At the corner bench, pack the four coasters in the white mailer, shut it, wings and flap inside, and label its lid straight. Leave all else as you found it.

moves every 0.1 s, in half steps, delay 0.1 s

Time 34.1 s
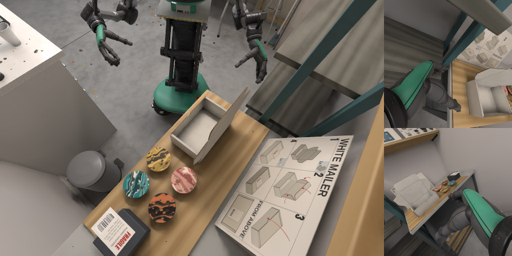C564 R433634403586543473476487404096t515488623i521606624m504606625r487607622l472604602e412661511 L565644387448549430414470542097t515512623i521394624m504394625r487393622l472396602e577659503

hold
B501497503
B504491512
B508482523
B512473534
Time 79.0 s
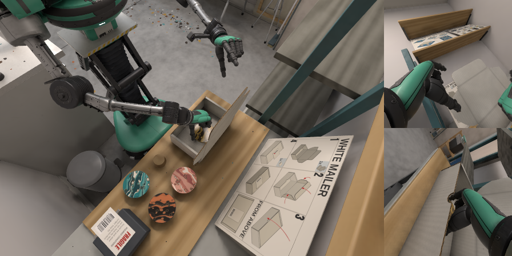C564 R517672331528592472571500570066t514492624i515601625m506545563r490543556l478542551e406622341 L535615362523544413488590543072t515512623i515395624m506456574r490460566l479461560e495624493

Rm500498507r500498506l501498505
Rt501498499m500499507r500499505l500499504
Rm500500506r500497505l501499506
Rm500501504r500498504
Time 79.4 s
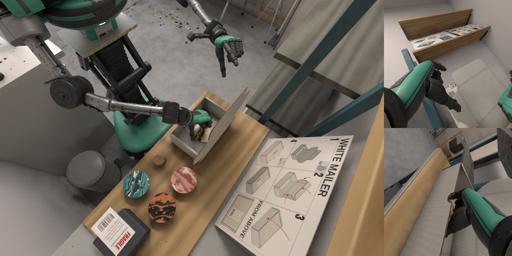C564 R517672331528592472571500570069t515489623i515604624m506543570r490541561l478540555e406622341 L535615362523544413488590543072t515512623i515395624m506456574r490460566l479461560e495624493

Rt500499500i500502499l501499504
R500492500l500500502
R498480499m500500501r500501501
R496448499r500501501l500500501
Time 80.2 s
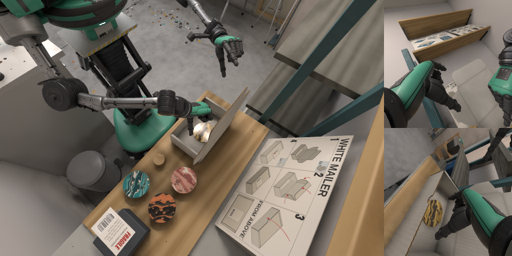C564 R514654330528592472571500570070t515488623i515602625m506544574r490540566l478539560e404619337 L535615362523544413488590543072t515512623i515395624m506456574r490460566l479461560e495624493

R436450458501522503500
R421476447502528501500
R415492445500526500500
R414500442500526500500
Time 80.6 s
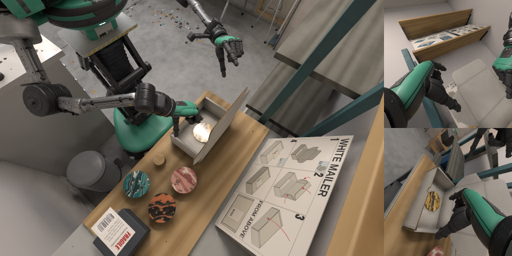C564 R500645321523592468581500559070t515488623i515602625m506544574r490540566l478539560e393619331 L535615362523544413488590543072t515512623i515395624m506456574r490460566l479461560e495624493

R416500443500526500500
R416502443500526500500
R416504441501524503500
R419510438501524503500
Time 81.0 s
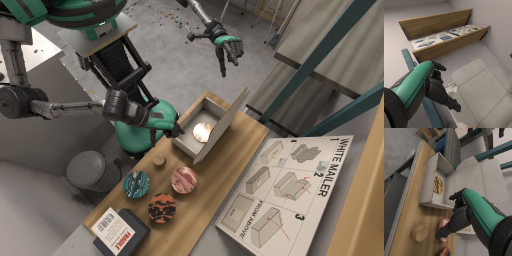C564 R482645309517592464591499542070t515488623i515602625m506544574r490540566l478539560e375619328 L535615362523544413488590543072t515512623i515395624m506456574r490460566l479461560e495624493

R426514438500520500500
R433522440500512500500
R440528440
R447534438499502502500
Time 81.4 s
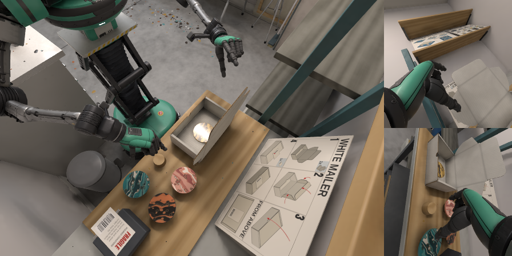C564 R467649296513592463595499531070t515488623i515602625m506544574r490540566l478539560e361616327 L535615362523544413488590543072t515512623i515395624m506456574r490460566l479461560e495624493

R451536438
R453538438
R454538443
R469526460
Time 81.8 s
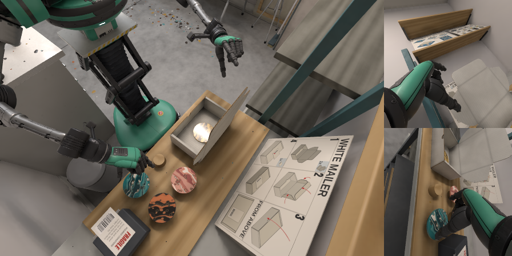C564 R457656283512592463595500531070t515488623i515602625m506544574r490540566l478539560e354614327 L535615362523544413488590543072t515512623i515395624m506456574r490460566l479461560e495624493

R487510483
hold
hold
hold
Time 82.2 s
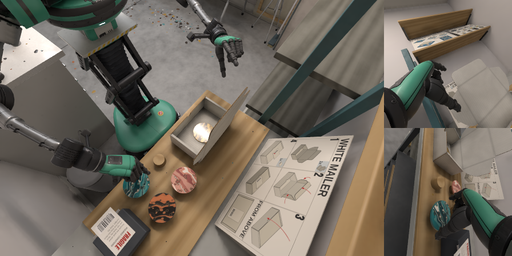C564 R454658279512592462595500531070t515488623i515602625m506544574r490540566l478539560e353613327 L535615362523544413488590543072t515512623i515395624m506456574r490460566l479461560e495624493

hold
hold
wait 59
R506518496
R509534492
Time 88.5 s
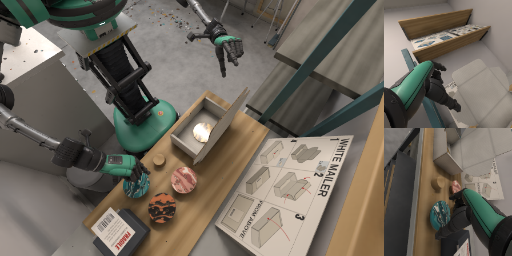C564 R454658279512592462595500531070t515488623i515602625m506544574r490540566l478539560e353613327 L535615362523544413488590543072t515512623i515395624m506456574r490460566l479461560e495624493

R509538490
R506530489
R502516494
hold
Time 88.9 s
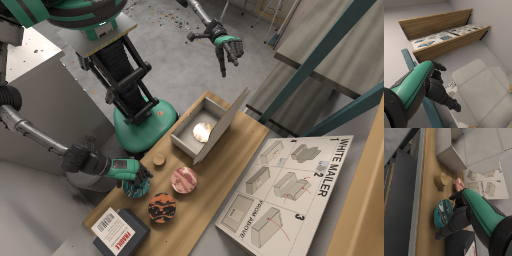C564 R455666277512592463595500531070t515488623i515602625m506544574r490540566l478539560e356616328 L535615362523544413488590543072t515512623i515395624m506456574r490460566l479461560e495624493

hold
hold
R500500500
hold
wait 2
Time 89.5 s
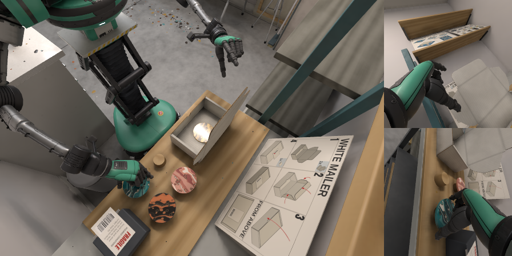C564 R455666276512592462595500531070t515488623i515602625m506544574r490540566l478539560e356616328 L535615362523544413488590543072t515512623i515395624m506456574r490460566l479461560e495624493

Rt500503501i500497500
Rt500509501i500496500
Rt500510501i500498500
Rt500503501i500499500r500500499
Rt500507502i500493501m500500497r500500497l501500497
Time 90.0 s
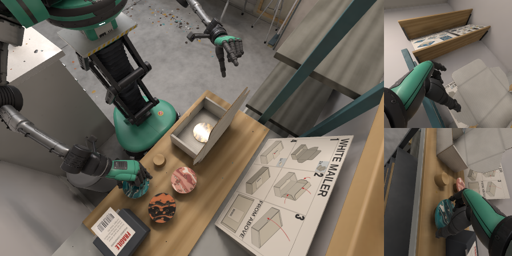C564 R455666277512592462595500531064t515492623i515597626m506544574r490540566l478539560e356616328 L535615362523544413488590543072t515512623i515395624m506456574r490460566l479461560e495624493

Rt500512503i500488502
Rt500515503i500491501m500500497r500500497
Rt500517504i500490501m500500497r500500497l501500497
Rm500500497
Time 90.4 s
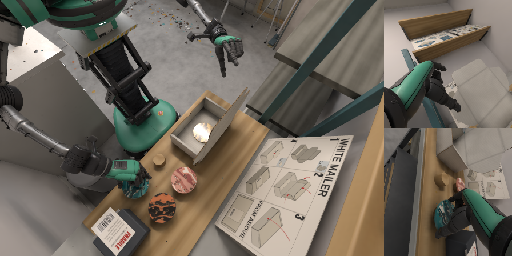C564 R455666277512592462595500531064t515490624i515594627m506544571r490540563l479539557e356616328 L535615362523544413488590543072t515512623i515395624m506456574r490460566l479461560e495624493

Rm500500497r500500497
Rm500500497r500501497l500500498
hold
Rm500500497r500501497l500500498
hold
Rm500500497r500501498l500501498
hold
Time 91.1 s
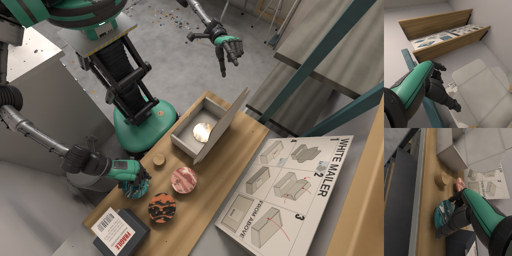C564 R455666277512592462595500531064t515490624i515594627m506544565r490541557l479539553e356616328 L535615362523544413488590543072t515512623i515395624m506456574r490460566l479461560e495624493

hold
Rm500501499r499502499l500501499
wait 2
R503478503
R507454511500496500500
R522444528500482500500
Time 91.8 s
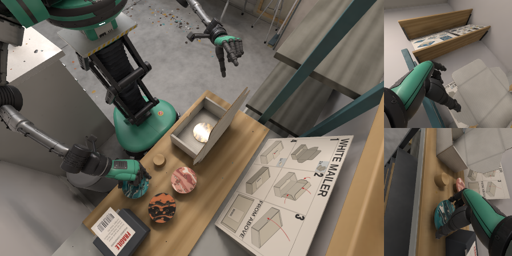C564 R456665277512592463595500531064t515490624i515594627m506545563r490543556l478541551e356616328 L535615362523544413488590543072t515512623i515395624m506456574r490460566l479461560e495624493

R535450547500468500500
R546454559500462500500
R548456560500462500500
R550460560500462500500
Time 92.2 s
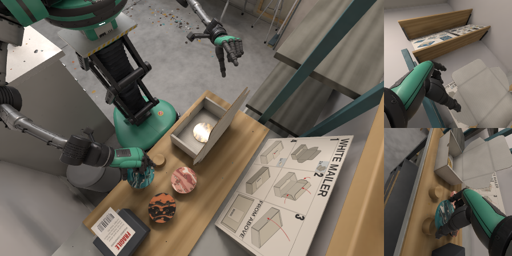C564 R464653287520592466586500551064t515490624i515594627m506545563r490543556l478541551e361614325 L535615362523544413488590543072t515512623i515395624m506456574r490460566l479461560e495624493

R553466562502464501500
R563472565502474501500
R575480567500486500500
R583488567500494500500
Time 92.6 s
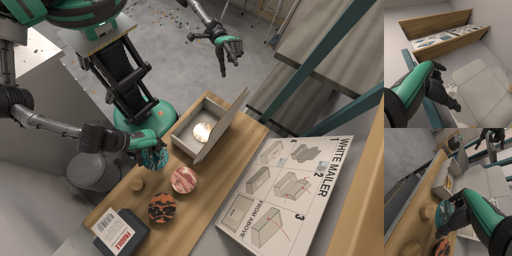C564 R476647301527592471572500569064t515490624i515594627m506545563r490543556l478541551e373615325 L535615362523544413488590543072t515512623i515395624m506456574r490460566l479461560e495624493

R589494567
R589496567501500498500
R589498567
R589498567
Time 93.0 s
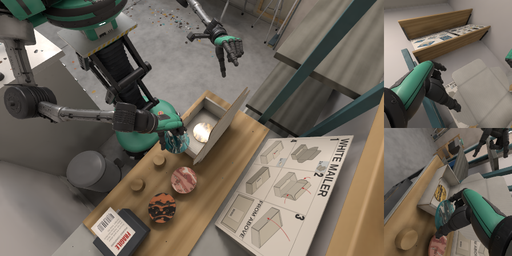C564 R492646314527592472571500570064t515490624i515594627m506545563r490543556l478541551e385617327 L535615362523544413488590543072t515512623i515395624m506456574r490460566l479461560e494624493

R590502565
R582522558
R568548550
R541574530
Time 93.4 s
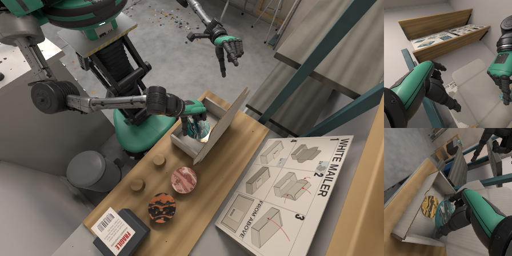C564 R511648327527592472571500570064t515490624i515594627m506545563r490543556l478541551e402617333 L535615362523544413488590543072t515512623i515395624m506456574r490460566l479461560e494624493

R517588512
R502582501
R496562499t500518504i500492501l500501500
R498544499
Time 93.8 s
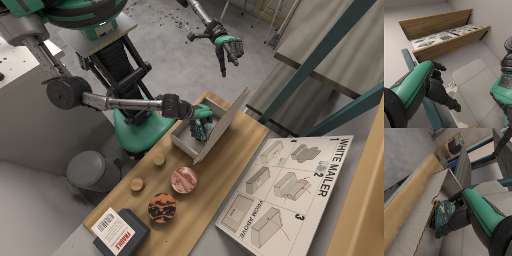C564 R517664331527592472571500570064t515490624i515594627m506545563r490543556l478541551e406620339 L535615362523544413488590543072t515512623i515395624m506456574r490460566l479461560e495624493

R497532501
R500516500
hold
Rt499516504i500493501
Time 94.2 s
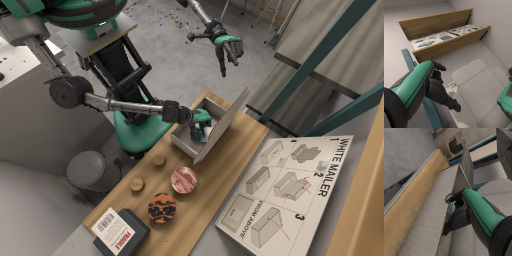C564 R517671331528592472571500570064t515490624i515594627m506545563r490543556l478542551e406622341 L535615362523544413488590543072t515512623i515395624m506456574r490460566l479461560e495624493

Rt500517504i501492501
R498502499
R498502499
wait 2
Rt500508502i500495501
Rt500499500i500501500
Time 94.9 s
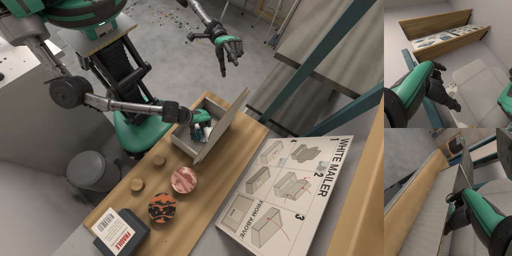C564 R517671331528592472571499570064t515491624i515595627m506545563r490543556l478542551e406622341 L535615362523544413488590543072t515512623i515395624m506456574r490460566l479461560e495624493

hold
Rt500499500i500501500
Rt500498499i500501499
Ri500501499
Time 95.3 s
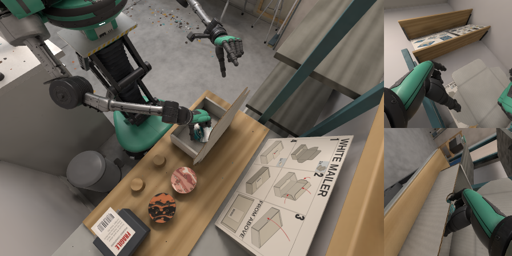C564 R516671331528592472571500570067t515489623i515597626m506545563r490543556l478542551e406622341 L535615362523544413488590543072t515512623i515395624m506456574r490460566l479461560e495624493

hold
Ri501503499
hold
Ri501504499
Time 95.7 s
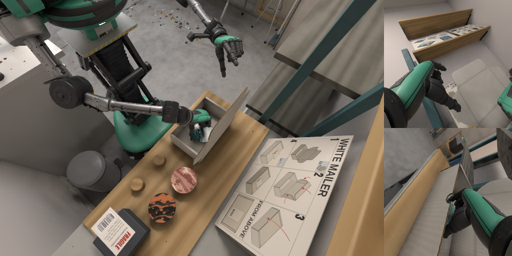C564 R517671331528592472571500570067t515488623i515596627m506545563r490543556l478542551e406622341 L535615362523544413488590543072t515512623i515395624m506456574r490460566l479461560e495624493

hold
Ri500505499
hold
Ri500503499
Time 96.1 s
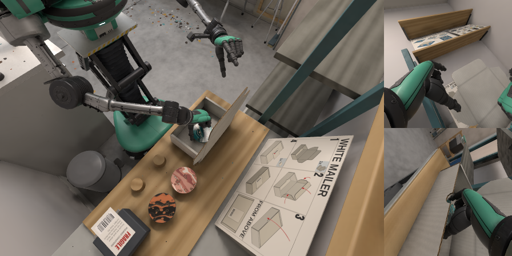C564 R516671331528592472571500570069t515488623i516599626m506545563r490543556l478542551e406622341 L535615362523544413488590543072t515512623i515395624m506456574r490460566l479461560e495624493

Ri500502499m500499505r500498504l501498503
Ri499503499m500499506r500499504l500499503
Ri499504499m500500506r500498507l501498506
Rm500500506l500499503
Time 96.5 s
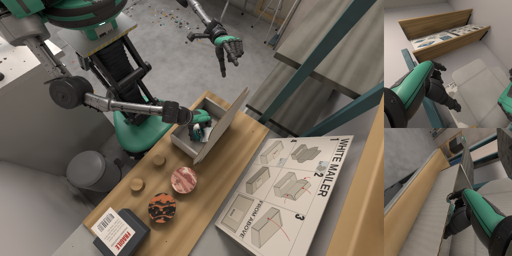C564 R516671331528592472571500570071t515488623i515603625m506544568r490542559l478541553e406622341 L535615362523544413488590543072t515512623i515395624m506456574r490460566l479461560e495624493

Ri500501499m500500505r500500504l501498503
Rm500500504r500500502l501499503
Ri500502499m500500502r500500502
hold
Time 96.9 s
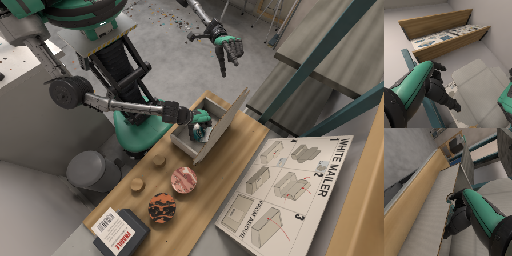C564 R517671331528592472571500570070t515488623i515601625m506544573r490541564l479539558e406622341 L535615362523544413488590543072t515512623i515395624m506456574r490460566l479461560e495624493

Rr500500502
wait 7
R500494500
R500482500
R498456499
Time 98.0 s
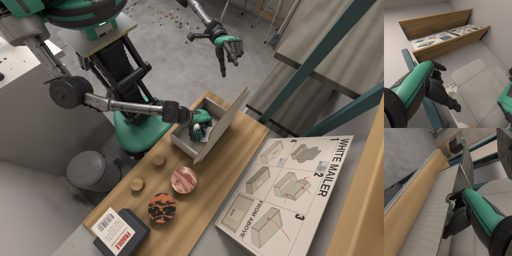C564 R517670331528592472571500570070t515488623i515601625m506544574r490541566l479539559e406622341 L535615362523544413488590543072t515512623i515395624m506456574r490460566l479461560e495624493

R494420498
R488400492
R479402480500502500500
R474422470500512500500
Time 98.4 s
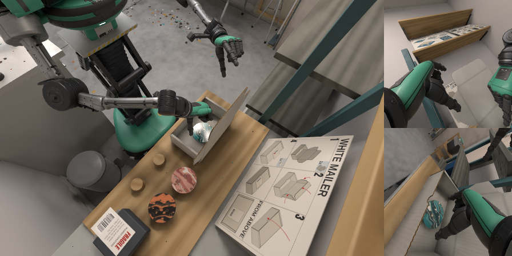C564 R515654330528592472571500570070t515488623i515601625m506544574r490541566l479539559e405619337 L535615362523544413488590543072t515512623i515395624m506456574r490460566l479461560e495624493

R469452460500526500500
R464476450498534499500
R457492444498538499500
R453496438498538499500e455500483
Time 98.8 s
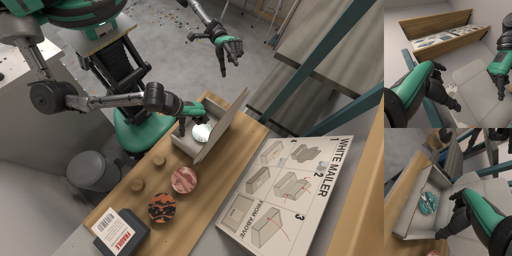C564 R507645321522591466583500555070t515488623i515601625m506544574r490541566l479539559e399617332 L535615362523544413488590543072t515512623i515395624m506456574r490460566l479461560e495624493

R452498436498538499500e455498483
R454500436496536499500
R454502436496536499500
R456500435498538499500
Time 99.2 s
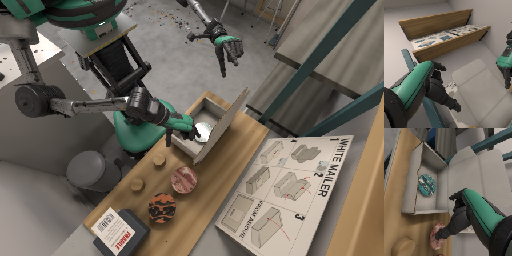C564 R497645307513591460595500530070t515488623i515601625m506544574r490541566l479539559e389618329 L535615362523544413488590543072t515512623i515395624m506456574r490460566l479461560e494624493

R459502434498538499500
R461508433497536501500
R464512431497532501500
R469518427498522499500
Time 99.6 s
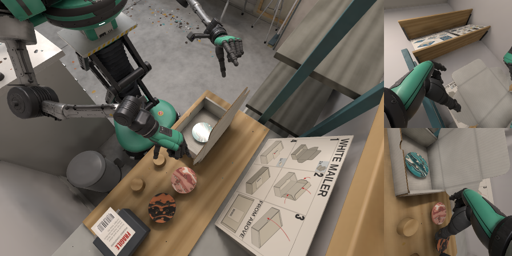C564 R488646293502590457600500504070t515488623i515602625m506544574r490541566l479539559e384618328 L535615362523544413488590543072t515512623i515395624m506456574r490460566l479461560e495624493

R476524420498510499500
R483532418
R487536418
R491538419
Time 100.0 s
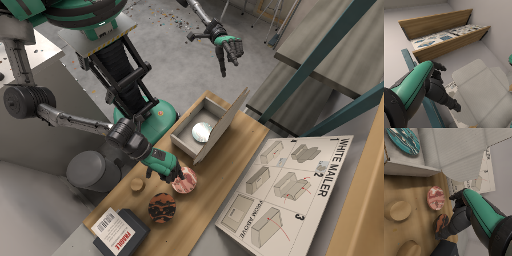C564 R483652276499590456600500496070t515488623i515602625m506544574r490541566l479539559e382617327 L535615362523544413488590543072t515512623i515395624m506456574r490460566l479461560e495624493

R493538420
R495528439
R497514470
R500502494
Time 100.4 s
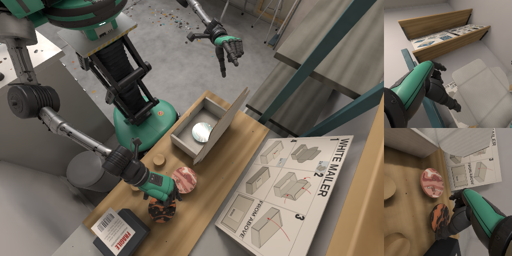C564 R482658261499590456600500496070t515488623i515602625m506544574r490541566l479539559e387614326 L535615362523544413488590543072t515512623i515395624m506456574r490460566l479461560e495624493

hold
hold
hold
hold
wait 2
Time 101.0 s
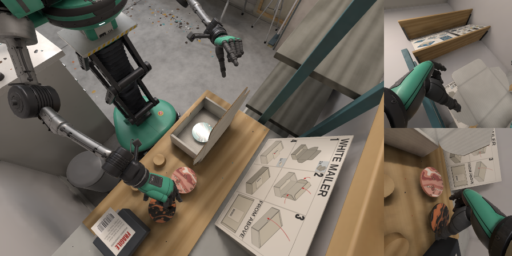C564 R482658261499590456600499496070t515488623i515602625m506544574r490541566l479539559e388614326 L535615362523544413488590543072t515512623i515395624m506456574r490460566l479461560e494624493

hold
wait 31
R497518491499500502500
R495538484
R497540482
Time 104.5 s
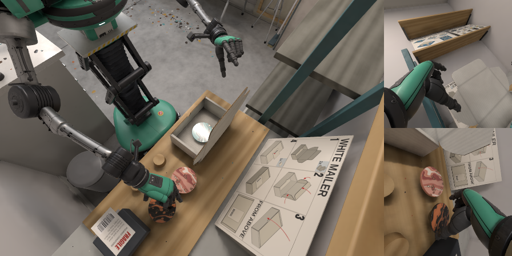C564 R482660260499590456600500496070t515488623i515603625m506544574r490541566l479539559e388614326 L535615362523544413488590543072t515512623i515395624m506456574r490460566l479461560e494624493

R499532485
hold
R499504497
hold
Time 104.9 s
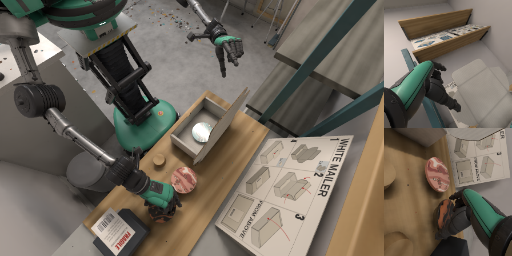C564 R481667257498590456600500496071t515488623i515603625m506544574r490541566l479539559e391614327 L535615362523544413488590543072t515512623i515395624m506456574r490460566l479461560e494624493

hold
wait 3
Rt500504501i500499500
Rt500510502i500495501
Ri500495501
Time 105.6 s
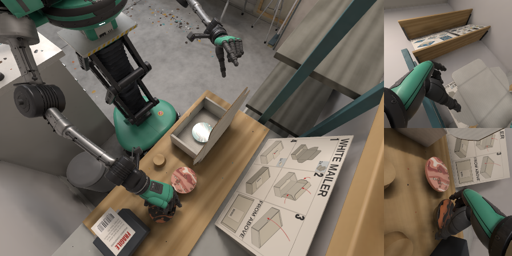C564 R481667257498590456600500496070t515488623i515602625m506544574r490541566l479539559e391614327 L535615362523544413488590543072t515512623i515395624m506456574r490460566l479461560e494624493

Rt500505501i500501500
Rt500509502i500498501r500500499
Rt500515503i500492502m500500497r500500497l500501498
Rt500517503i500485503l501500497
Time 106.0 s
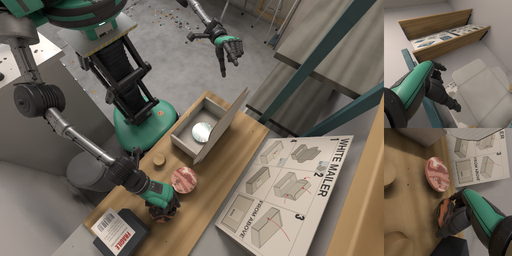C564 R481667257498590456600500496064t515493624i515599626m506544574r490541566l479539559e391614327 L535615362523544413488590543072t515512623i515395624m506456574r490460566l479461560e494624493

Rt500515502m500500497r500500497l501500497
Rm500500497r500500497l501501498
Ri500487502m500500497l501501498
Rm500500497r500500497l500500498
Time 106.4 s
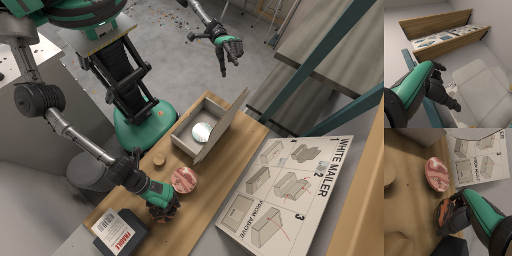C564 R481666257498590456600500496062t515494624i515598626m506544570r490541562l479540556e391614327 L535615362523544413488590543072t515512623i515395624m506456574r490460566l479461560e495624493

Rt501516502m500500497l500500498
hold
Rt501518502m500500497r500501497l500501498
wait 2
Rm500501498r500501498l500501499
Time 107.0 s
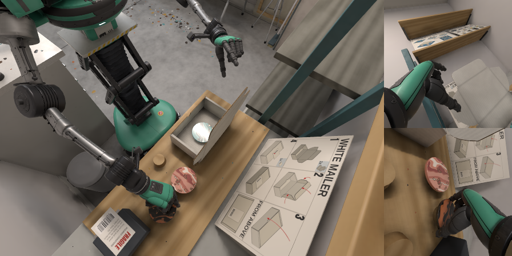C564 R481666257499590456600500496063t515493624i515597626m506544565r490541558l479540552e391614327 L535615362523544413488590543072t515512623i515395624m506456574r490460566l479461560e494624493

hold
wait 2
R499478504
R499456510500496500500
R501452521501484498500
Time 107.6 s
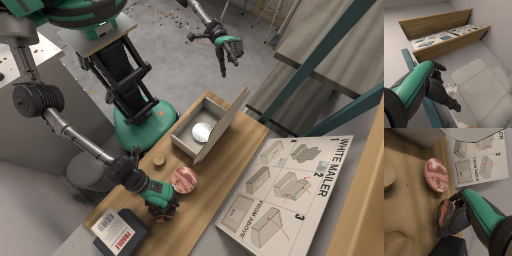C564 R481662258499590456600500497063t516492624i515596626m506545563r490542556l478541551e389614326 L535615362523544413488590543072t515512623i515395624m506456574r490460566l479461560e495624493

R503466537500470500500
R500474544500464500500
R501476547500462500500
R501478547502462501500
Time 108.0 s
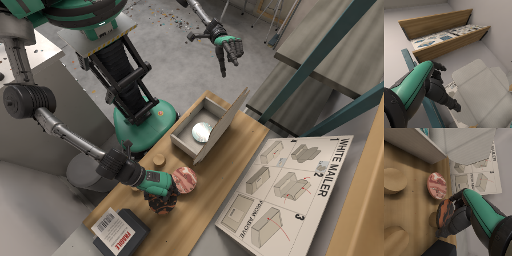C564 R482657265508589456598500518063t516492624i515596626m506545563r490542556l478541551e385614325 L535615362523544413488590543072t515512623i515395624m506456574r490460566l479461560e494624493

R503478547502462501500
R503478549502462501500
R503478549500462500500
R501478547500462500500
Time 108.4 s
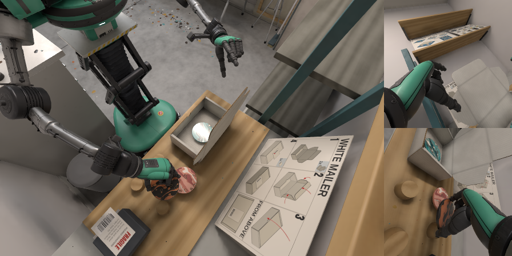C564 R483652276519590460590500544063t516492624i515596626m506545563r490542556l478541551e382614324 L535615362523544413488590543072t515512623i515395624m506456574r490460566l479461560e494624493

R504478546502462501500
R508480545502462501500
R514482549502464501500
R523484558500472500500
